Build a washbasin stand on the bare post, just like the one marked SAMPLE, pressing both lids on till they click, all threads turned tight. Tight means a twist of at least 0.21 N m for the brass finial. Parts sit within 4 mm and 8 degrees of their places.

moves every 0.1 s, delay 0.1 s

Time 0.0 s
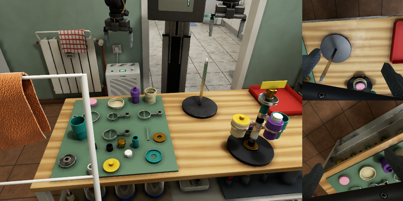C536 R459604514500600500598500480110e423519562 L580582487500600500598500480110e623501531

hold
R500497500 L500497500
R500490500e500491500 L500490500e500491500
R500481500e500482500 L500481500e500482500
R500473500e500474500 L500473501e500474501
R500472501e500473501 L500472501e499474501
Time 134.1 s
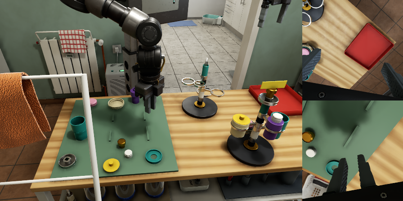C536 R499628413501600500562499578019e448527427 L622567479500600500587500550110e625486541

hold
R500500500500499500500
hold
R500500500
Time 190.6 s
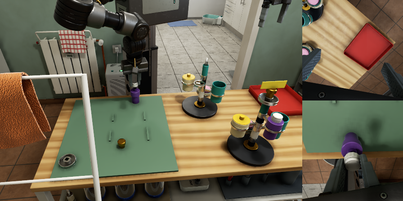C536 R480635472495599516405500468027e440540426 L623567480500600500587500550110e626486541

hold
hold
R500505500
R499510499
R499516499
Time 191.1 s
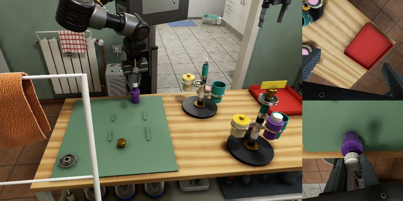C536 R480636472495599516405500468027e441542426 L622567480500600500587500550110e626486541

R499518499
R500517500
R500513500
R500509500
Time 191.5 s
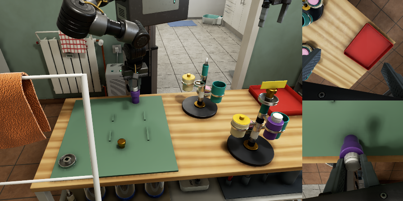C536 R479641472495598517405500468027e441547427 L623567480500600500587500550110e626486541

hold
hold
R499502500e503498500
R499496500500500500500
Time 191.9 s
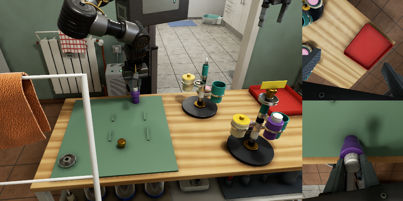C536 R479642472494598516405500468027e441547427 L623567480500600500587500550110e626486541

R500490500
R500486500
R500490501
R500495501
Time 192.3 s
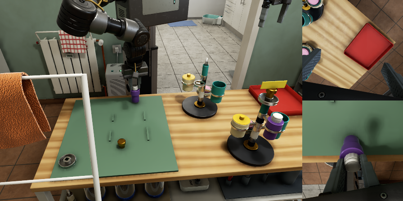C536 R479639472494598516405500468027e441544426 L623567479500600500587500550110e625486541

hold
hold
hold
R501490500
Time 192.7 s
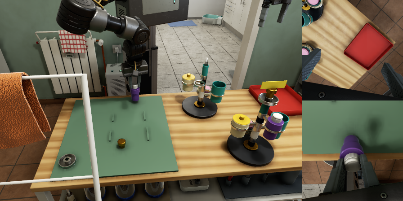C536 R479638472494598516405500468027e441543426 L623567480500600500587500550110e625486541

R503480499
R511473496
R520472493
R532470489
